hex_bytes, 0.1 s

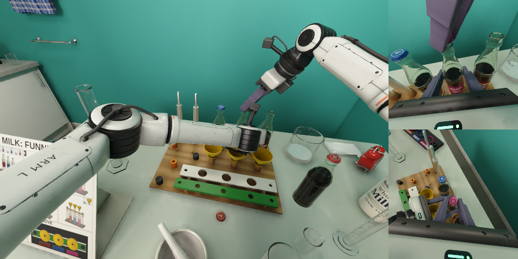R 191 292 512, -35 87 35, 71 0 70, 28. L 191 407 522, 22 53 82, 96 1 -26, 58. Base. Head 12 38. Camera 523, 0 62 79, 100 0 0

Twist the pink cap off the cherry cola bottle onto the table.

8467A27248108027E8DBB8008008008008008009D8800800800800800
